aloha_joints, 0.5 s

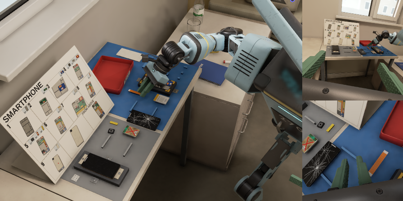R joints -26 44 65 130 -117 62 14, 328 -586 61, 64 -18 -75, -27 -96 0, 18. L joints 54 29 -2 135 -81 68 -29, 411 107 252, 17 -98 -7, -98 -16 -9, 110. Torso joints 315. Base. Camera 986 257 1081, -45 -54 -71, -76 65 -1
[0.947, 0.502, -0.031, 2.349, -1.415, 1.193, -0.511, 1.00, -0.462, 0.768, 1.143, 2.264, -2.042, 1.073, 0.238, 0.16, 0.315, 0.000, 0.000, 0.000]

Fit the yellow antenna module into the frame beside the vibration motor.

[0.943, 0.501, -0.031, 2.348, -1.415, 1.193, -0.515, 1.00, -0.248, 1.098, 0.811, 2.253, -2.455, 1.305, 1.006, 0.16, 0.316, 0.000, 0.000, 0.000]
